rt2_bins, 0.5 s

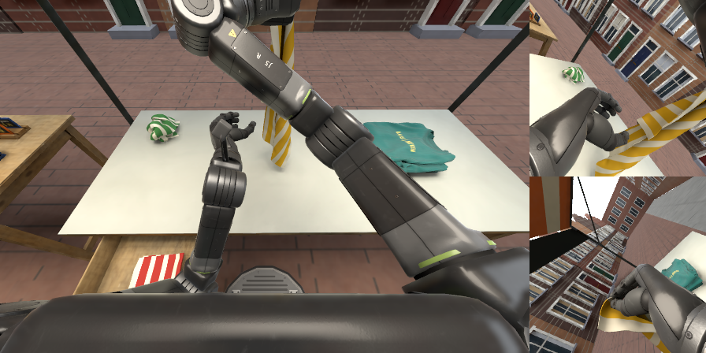R 577 -43 1408, 96 -23 14, -23 -97 0, 0, tips 12 37 125, 21 49 125, 4 51 128, -13 46 121, -28 49 109. L 461 58 1150, 83 -53 -18, -54 -84 0, 40, tips 15 -20 124, 21 -74 125, 4 -75 125, -13 -75 122, -27 -77 109. Base. Head 0 54. Camera 67 1 1446, 58 0 -81, 0 -100 0

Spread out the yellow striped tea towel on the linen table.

0 128 128 128 128 128 128 255 128 128 128 128 128 128 128 128 128 128 128 128 128 128 128 128 128 128 128 128 128 149 128 128 128 128 128 128 128 128 128 128 128 128 128 128 128 128 128 128 128 128
